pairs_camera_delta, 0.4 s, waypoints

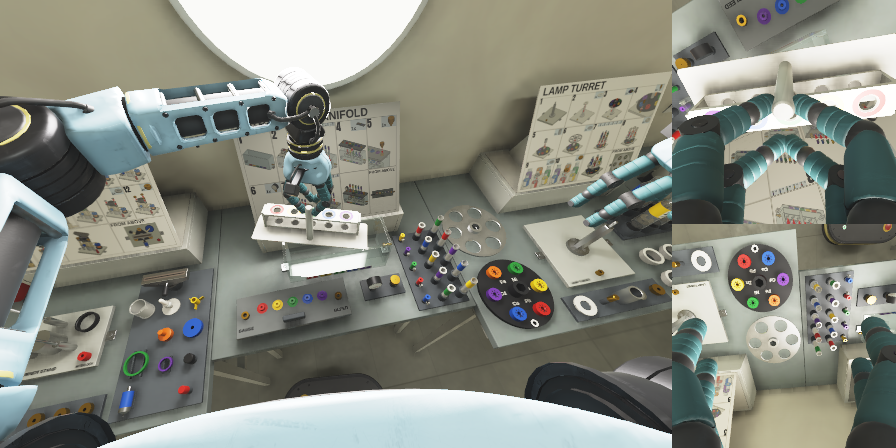R 438 -26 383, 0 57 82, -100 7 -5, 112, tips 19 -66 131, 19 66 131, -19 66 131, -19 -66 131. L -53 -44 545, -1 62 78, -97 -20 15, 9, tips 19 12 130, 19 -13 131, -19 -3 131, -19 6 130. Base. Head -5 55. Camera 717, 0 -57 -82

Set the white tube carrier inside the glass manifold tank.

R: position x=+0 y=+0 z=+0 rotation rx=+0.0 ry=+0.0 rz=+0.0 | L: position x=+54 y=+3 z=+41 rotation rx=-0.4 ry=-8.9 rz=-13.3 grip=-9 thumb thumb_x=+0 thumb_y=-23 thumb_z=-13 index index_x=+0 index_y=+36 index_z=-24 middle middle_x=+0 middle_y=+34 middle_z=-27 ring ring_x=+0 ring_y=-33 ring_z=-25 | base forward=+0 left=+0 turn_left=+0.0 | head pan=-0.2 tilt=-0.1
